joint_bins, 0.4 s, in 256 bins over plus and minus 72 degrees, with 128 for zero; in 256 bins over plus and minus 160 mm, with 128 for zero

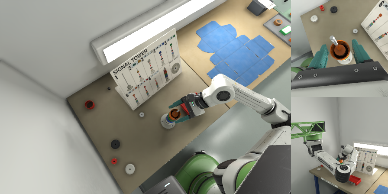R joints 110 75 -92 131 -69 67 -50, 603 -78 196, 29 65 -70, 91 -42 0, 64. Torso joints 354. Base. Camera 602 138 860, 22 -25 -94, -70 -72 2

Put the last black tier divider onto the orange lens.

126 135 138 127 138 132 129 174 128 128 128 128
